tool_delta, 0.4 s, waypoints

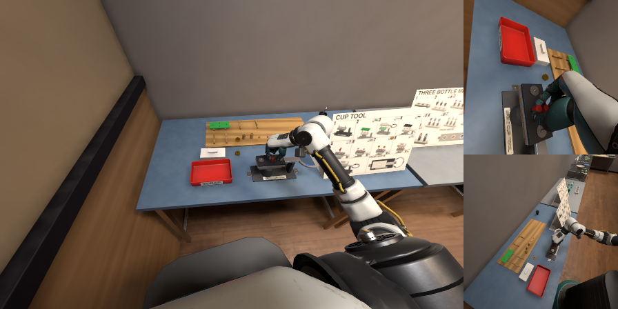R 170 527 421, 1 100 0, -87 1 50, 2, tips 15 33 124, 16 57 126, 6 44 70, -10 40 62, -21 40 56. Base. Head -15 50. Camera 663, 0 77 64, 100 0 0

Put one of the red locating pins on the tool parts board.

R497503458500500502498t501509497i501492497m500500496r500500496l500500497 B500500500
